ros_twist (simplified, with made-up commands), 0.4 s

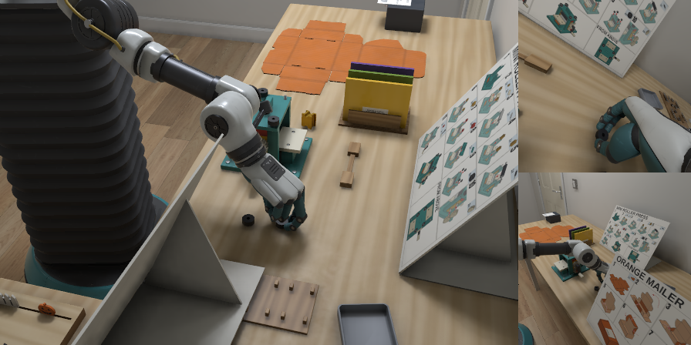R 555 -578 18, 0 0 -100, 86 -51 0, 15, tips 15 32 124, 24 59 126, 6 63 125, -10 43 56, -22 41 51. Base. Camera 521 -1348 720, -1 79 -61, 100 0 -1

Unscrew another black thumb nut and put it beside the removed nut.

twist: {linear: {x: 0.001, y: 0.000, z: -0.001}, angular: {x: 0.00, y: 0.00, z: 0.00}}
gripper: {position: 0.028}
thumb: {thumb_x: -0.002, thumb_y: -0.039, thumb_z: 0.005}
index: {index_x: 0.002, index_y: 0.035, index_z: 0.003}
middle: {middle_x: 0.000, middle_y: 0.028, middle_z: 0.004}
ring: {ring_x: 0.000, ring_y: 0.001, ring_z: 0.003}
little: {little_x: 0.000, little_y: 0.000, little_z: 0.000}
cmd_vel: {linear: {x: 0.000, y: 0.000}, angular: {z: 0.000}}
